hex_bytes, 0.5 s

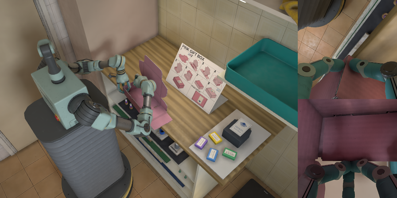R -144 1305 1312, -37 50 79, -89 -43 -14, 0, tips 0 -1 144, 4 8 146, -6 6 147. L -234 1363 1259, 5 98 -21, -21 21 95, 7, tips 0 12 143, 10 -8 143, -6 -8 142. Base. Camera 2191, -4 76 65, 100 5 0

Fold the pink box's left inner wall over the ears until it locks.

7FF7FC803800800800D0F8008008008008008008008008007F77D272E7DF77E773EB780D85C82B89C7A984F7827AF851800800800
